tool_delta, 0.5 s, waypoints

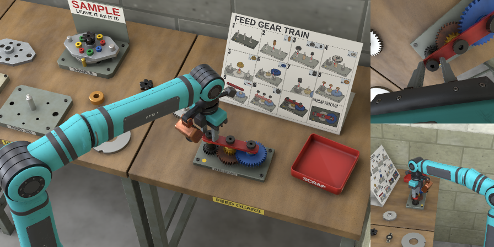R -44 1468 1177, 0 100 0, 72 0 -69, 35. Camera 1565, -6 77 64, 100 8 0

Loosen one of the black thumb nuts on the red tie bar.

R500500499500500465487
